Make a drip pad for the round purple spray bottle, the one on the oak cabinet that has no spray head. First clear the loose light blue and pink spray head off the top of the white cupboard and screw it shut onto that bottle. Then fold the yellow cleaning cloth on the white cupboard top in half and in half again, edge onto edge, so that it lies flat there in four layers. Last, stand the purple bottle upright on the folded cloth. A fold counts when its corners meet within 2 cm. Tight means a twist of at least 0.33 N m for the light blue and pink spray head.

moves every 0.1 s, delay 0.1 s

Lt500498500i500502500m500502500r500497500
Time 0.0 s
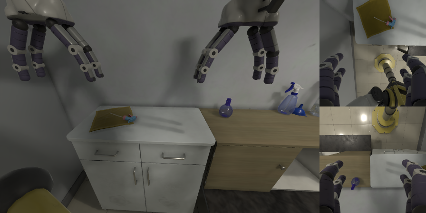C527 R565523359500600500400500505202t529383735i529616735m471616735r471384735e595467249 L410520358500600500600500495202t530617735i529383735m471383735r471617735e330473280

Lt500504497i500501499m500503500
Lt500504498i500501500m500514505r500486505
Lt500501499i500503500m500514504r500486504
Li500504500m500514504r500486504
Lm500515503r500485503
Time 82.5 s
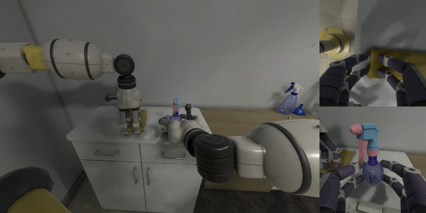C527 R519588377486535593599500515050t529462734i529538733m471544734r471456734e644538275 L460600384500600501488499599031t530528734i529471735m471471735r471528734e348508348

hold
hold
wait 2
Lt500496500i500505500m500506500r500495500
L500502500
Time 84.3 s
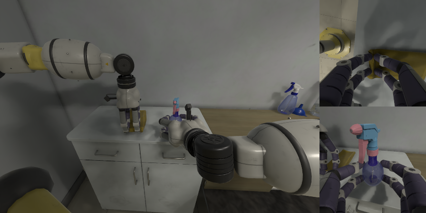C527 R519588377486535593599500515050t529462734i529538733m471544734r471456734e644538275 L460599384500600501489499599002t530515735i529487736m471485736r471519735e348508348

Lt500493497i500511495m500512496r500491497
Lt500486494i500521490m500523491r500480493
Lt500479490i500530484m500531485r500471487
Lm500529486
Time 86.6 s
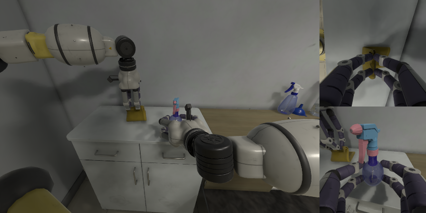C527 R519588377486535593599500515050t529462734i529538733m471544734r471456734e644538275 L457582416498598519491481598000t530514735i529489736m471490734r471517734e353503347

L498530514e497513507
L500525508503500500500e497509504
L500518505503500500500e498506502
L500508502
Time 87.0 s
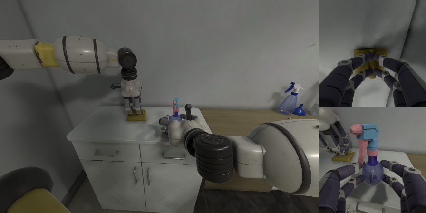C527 R519588377486535593599500515050t529462734i529538733m471544734r471456734e644538274 L457594423498597524491476597000t530514735i529489736m471490734r471517734e353507350

hold
hold
L500502500t500483492i500525487m500523489r500476490
Lt500495496i500509493m500507495r500490495
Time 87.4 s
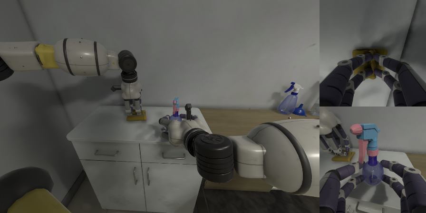C527 R519588377486535593599500515050t529462734i529538733m471544734r471456734e644538275 L457596424498597526491474596000t530514735i529489736m471490734r471517734e353508350

Lt500509499i500490498m500489499r500505499
Lt500514500i500483499m500483500r500511500
Lt500514501i500481501m500481501r500513501
Lt500507501i500484502m500485502r500508501
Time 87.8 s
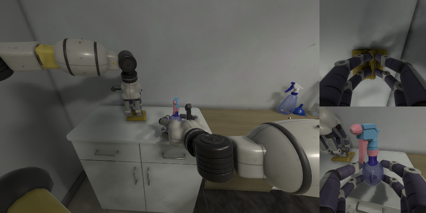C527 R519588377486535593599500515050t529462734i529538733m471544734r471456734e644538274 L457596424498597526491474596014t530522734i529483733m471482733r471521733e353508350

Lt500501500i500489502m500489502r500502501
Li500492502
Lt500499500r500499500
Lm500497501
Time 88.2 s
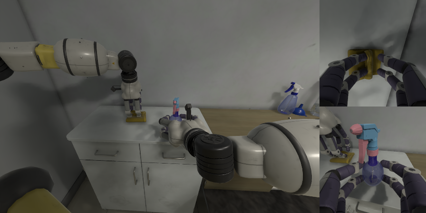C527 R519588377486535593599500515050t529462734i529538733m471544734r471456734e644538274 L457596424498597526491474596034t530528734i529469734m471469734r471528735e353508350

L500500503i500497501m500498501
L499498508i500498502
L498497514m500500501
L498496520i500501501m500501501
L498493522i500503500m500503500
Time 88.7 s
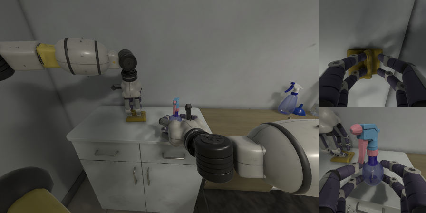C527 R519588377486535593599500515050t529462734i529538733m471544734r471456734e644538275 L456594427498597525492475596036t530528735i529467736m471467735r471528735e354507351

L498490521i500503500m500503500
L499482516i500504499m500503499e506497502
L500471508501500500500m500503499e504494499
L503463498499501500500e506488496
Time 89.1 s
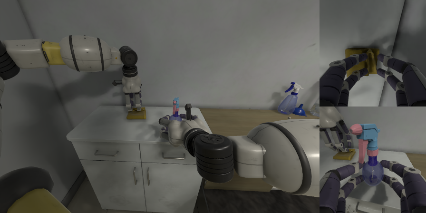C527 R519588377486535593599500515050t529462734i529538733m471544734r471456734e644538274 L456590435498597525492475597032t530528735i529470736m471470735r471528735e357507352

L507457491496503500500e511484496
L512456486493504500500e517484498
L516457480490505501500e524484501
L517461478488506501500e526485502
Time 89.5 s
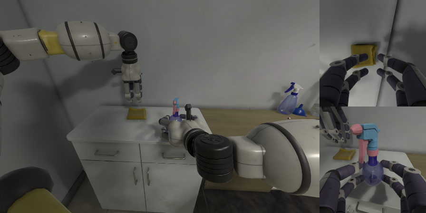C527 R519588377486535593599500515050t529462734i529538733m471544734r471456734e644538275 L459572432500598519495481598031t530528735i529472735m471472735r471528735e361501351

L516465480489506501500e526487503
L513472484491505500500
L509482489494503501500
L505489493496501501500
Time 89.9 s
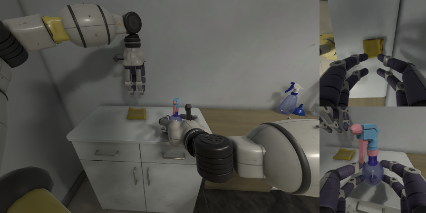C527 R519588377486535593599500515050t529462734i529538733m471544734r471456734e644538275 L465557423501600504504496600031t530528735i529472735m471472735r471528735e370496352

hold
L500499500499500500500
hold
hold
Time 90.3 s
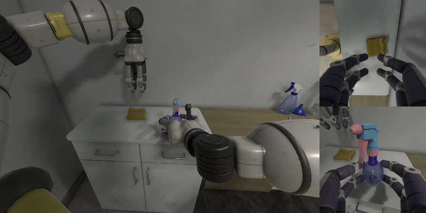C527 R519588377486535593599500515050t529462734i529538733m471544734r471456734e644538275 L466554421500600500505500600031t530528735i529472735m471472735r471528735e374495352

L496505500t500495500i500506500m500505500r500495500
L491511502
L484517504t500495500i500506500m500505500r500495500
L480521505t500495500i500505500m500505500r500495500
